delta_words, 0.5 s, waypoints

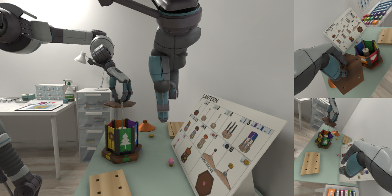R 39 87 328, 0 100 0, 19 0 98, 3, tips 22 41 153, 24 75 155, 9 54 93. L -136 158 807, 0 100 -1, -95 0 32, 17, tips 21 -38 153, 35 -75 155, 9 -75 154. Base. Camera 371, 0 18 98, 100 -2 0

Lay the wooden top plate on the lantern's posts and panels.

R right 0 open 1t500499500i500501500m500500500 L right 20 up 75 near 86 cw 4 close 15t504477493i496514495m499509496 B500500500
